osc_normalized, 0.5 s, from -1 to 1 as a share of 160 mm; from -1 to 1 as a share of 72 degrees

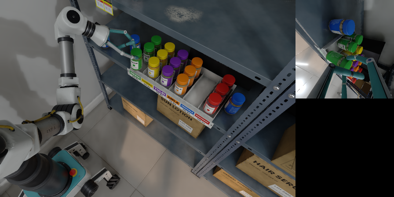R 649 -56 917, 56 -52 -64, 28 -61 74, 64, tips 0 54 154, 12 6 199, -43 22 200. Base. Camera 183 -520 1573, 40 33 -85, 63 -77 0

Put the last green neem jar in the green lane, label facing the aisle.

[0.130, -0.019, -0.179, -0.005, -0.003, -0.084, 0.44, 0.000, 0.000, 0.000, 0.000, 0.000, 0.000, 0.000, 0.000, 0.000, 0.000, 0.000, 0.000]
